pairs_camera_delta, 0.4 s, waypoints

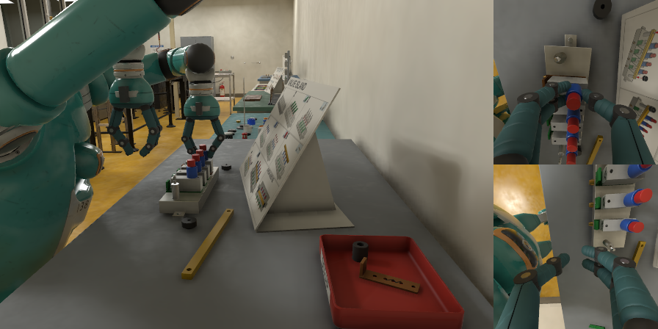R -234 -35 817, 2 96 27, 100 0 -9, 17, tips 0 -18 145, 12 17 147, -12 17 147. L -110 -31 988, 2 97 26, 100 1 -9, 14, tips 0 16 145, 12 -15 147, -12 -16 146. Base. Camera 317, -2 -96 -27

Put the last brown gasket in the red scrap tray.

R: position x=+32 y=-4 z=+85 rotation rx=+0.0 ry=+0.6 rz=-2.1 thumb thumb_x=+0 thumb_y=+0 thumb_z=+0 index index_x=+0 index_y=+0 index_z=-1 middle middle_x=+0 middle_y=+0 middle_z=+0 | L: position x=+10 y=-49 z=+0 rotation rx=+0.0 ry=+0.0 rz=-0.1 grip=-14 thumb thumb_x=+0 thumb_y=-12 thumb_z=-5 index index_x=+0 index_y=+11 index_z=-4 middle middle_x=+0 middle_y=+10 middle_z=-3
